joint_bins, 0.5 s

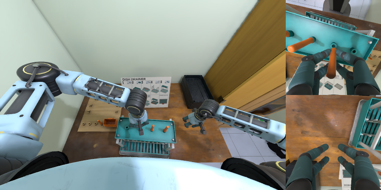R joints 32 75 -68 121 -121 69 134, 334 -300 209, 0 0 -100, -9 100 0, 22, tips 19 -19 131, 19 19 131, -19 19 131, -19 -19 131. L joints 86 25 -104 126 78 -79 25, 293 29 322, -1 0 -100, -22 98 0, 7, tips 18 12 129, 19 -11 130, -19 -5 130, -19 3 131. Torso joints 863. Base. Camera 125 1 832, 57 2 -82, 3 -100 0

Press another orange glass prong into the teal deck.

128 128 128 128 128 128 128 50 128 128 128 128 128 128 128 128 128 128 128 128 120 136 121 133 109 141 130 0 128 128 128 128 128 128 128 128 128 128 128 128 128 128 128 128
